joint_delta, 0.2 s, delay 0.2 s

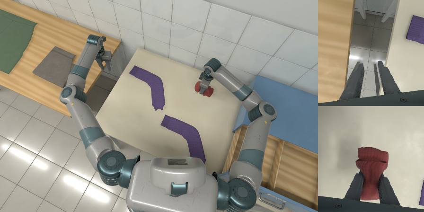R joints 76 22 -76 83 75 -96 -16, 678 -99 110, 0 0 -100, -96 28 0, 30. L joints 72 50 -64 58 74 -94 10, 700 553 113, 0 0 -100, 9 -100 0, 36. Torso joints 700. Base. Camera 17 47 1264, 39 8 -92, 21 -98 0

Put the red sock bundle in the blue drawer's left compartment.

R502499501498503497499499 B500500500
